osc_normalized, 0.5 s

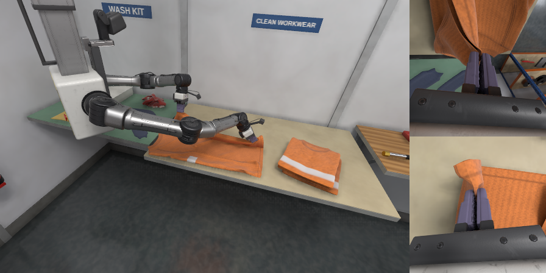R 752 -514 888, 52 -37 -77, -58 -82 0, 4. L 460 -166 1007, -20 -15 -97, -78 -58 25, 3. Base. Camera -85 -1086 1555, 52 64 -57, 80 -60 5

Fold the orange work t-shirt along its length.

[-0.061, -0.050, -0.058, 0.044, 0.061, -0.103, 1.00, -0.276, -0.216, -0.183, 0.074, -0.110, -0.070, 0.88, 0.000, 0.000, 0.000]
